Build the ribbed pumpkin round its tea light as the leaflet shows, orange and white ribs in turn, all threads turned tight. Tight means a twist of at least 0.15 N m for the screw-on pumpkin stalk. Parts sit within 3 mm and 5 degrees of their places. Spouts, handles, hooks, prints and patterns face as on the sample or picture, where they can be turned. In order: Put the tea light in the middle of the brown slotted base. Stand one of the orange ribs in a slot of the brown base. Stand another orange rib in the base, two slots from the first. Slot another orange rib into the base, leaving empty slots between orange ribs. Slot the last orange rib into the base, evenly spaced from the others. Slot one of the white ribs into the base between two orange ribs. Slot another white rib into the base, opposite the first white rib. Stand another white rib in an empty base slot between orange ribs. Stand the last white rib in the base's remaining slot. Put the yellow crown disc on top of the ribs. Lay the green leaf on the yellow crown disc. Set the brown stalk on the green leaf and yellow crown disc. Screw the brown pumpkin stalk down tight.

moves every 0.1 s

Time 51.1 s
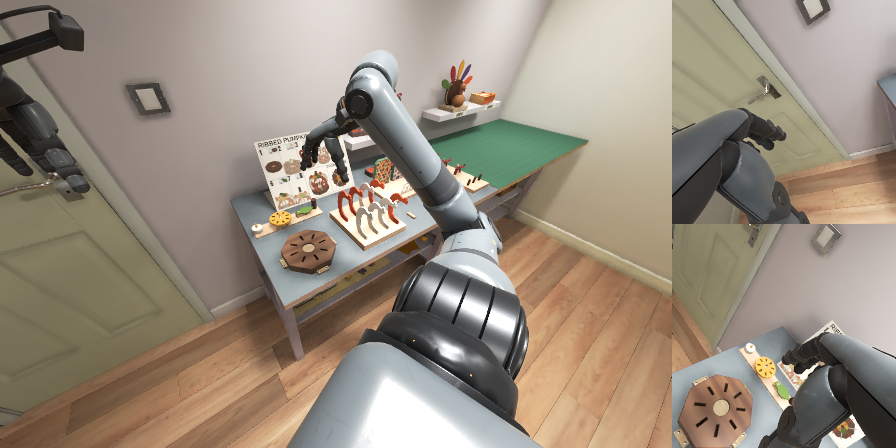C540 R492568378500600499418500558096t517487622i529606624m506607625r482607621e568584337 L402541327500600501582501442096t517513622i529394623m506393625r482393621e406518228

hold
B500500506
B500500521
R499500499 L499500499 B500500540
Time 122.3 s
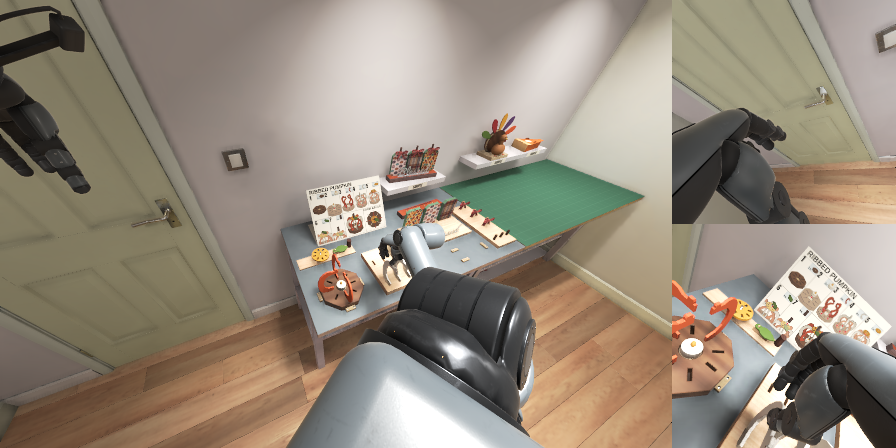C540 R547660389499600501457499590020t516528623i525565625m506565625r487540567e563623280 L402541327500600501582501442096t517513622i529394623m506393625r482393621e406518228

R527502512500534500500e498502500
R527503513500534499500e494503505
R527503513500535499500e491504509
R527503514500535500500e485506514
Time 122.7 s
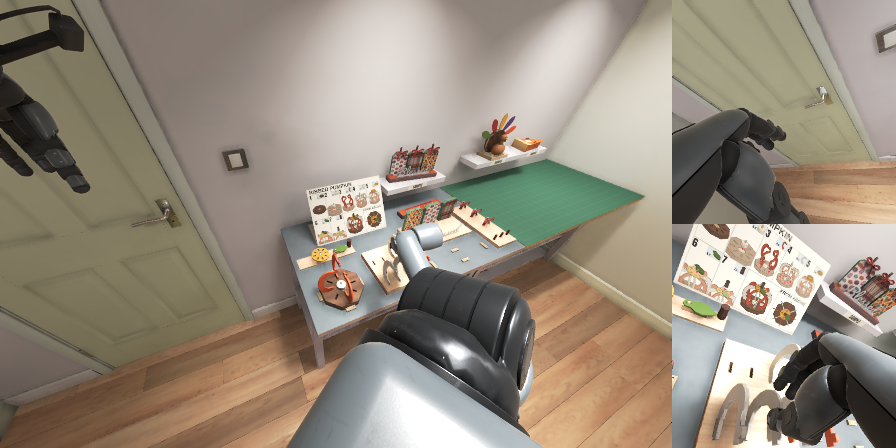C540 R559661395499600501507499600020t516528623i525565625m506565625r487540567e562624281 L402541327500600501582501442096t517513622i529394623m506393625r482393621e406518228

R528503514500535500500
R527503513500535499500
R526504513499534499500
R526503513499534499500
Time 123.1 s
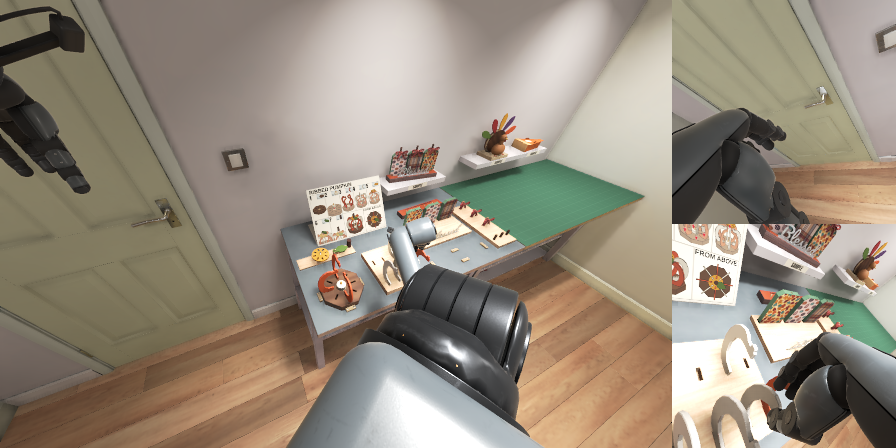C540 R571662400499600501555500583020t516528623i525565625m506565625r487540567e553627291 L402541327500600501582501442096t517513622i529394623m506393625r482393621e406518227

R526502513499533499500
R525503512500531499500
R523503511500528499500
R516503508499521500500
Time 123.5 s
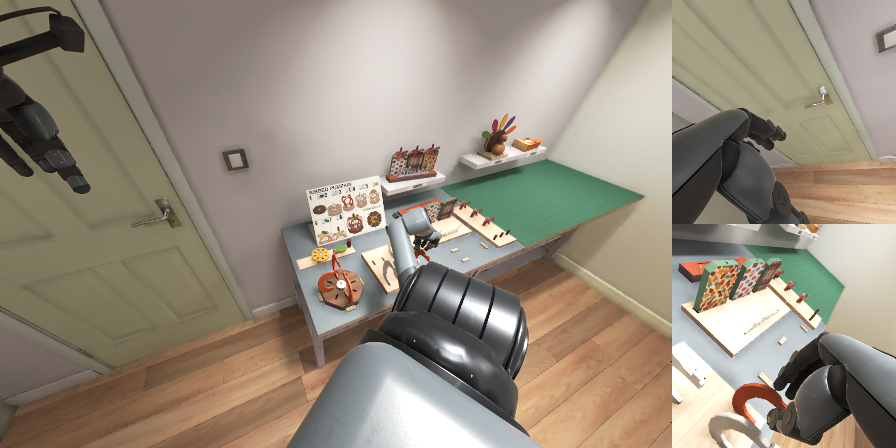C540 R582663406500600501587500550020t516528623i525565625m506565625r487540567e547625304 L402541327500600501582501442096t517513622i529394623m506393625r482393621e406518227

R508502504499512500500
R504501501500505499500
hold
hold
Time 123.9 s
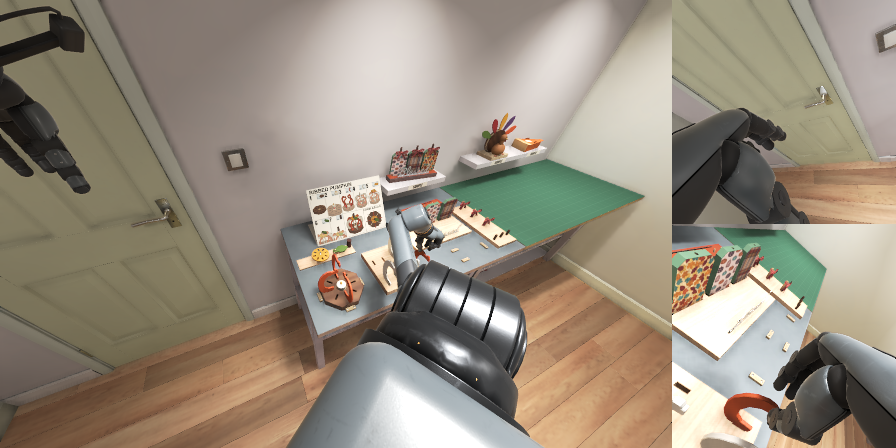C540 R585664407500600500592500540020t516528623i525565625m506565625r487540567e546624308 L402541327500600501582501442096t517513622i529394623m506393625r482393621e406518227

R499500500
hold
hold
R500504502
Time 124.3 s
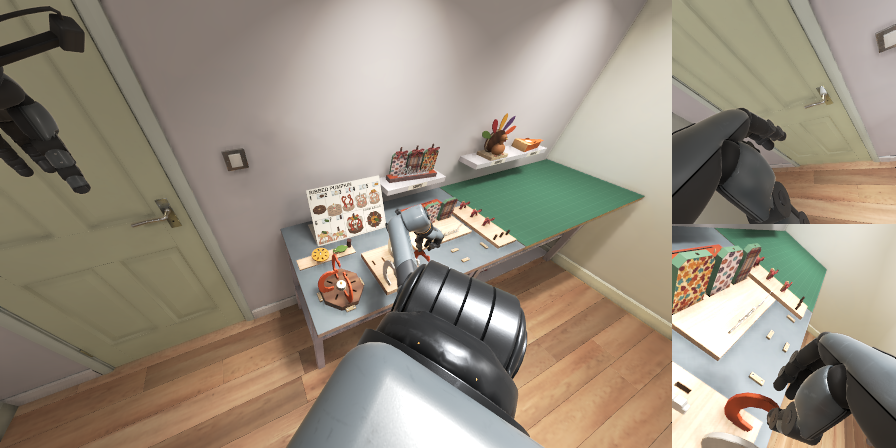C540 R585664407500600500592500540020t516528623i525565625m506565625r487540567e546624308 L402541327500600501582501442096t517513622i529394623m506393625r482393621e406518227

R501508503t500503500i500497500m500497500
R501510503t500505500i500495500m500494500
R500511502
R500510501t500504500i500495500m500494500
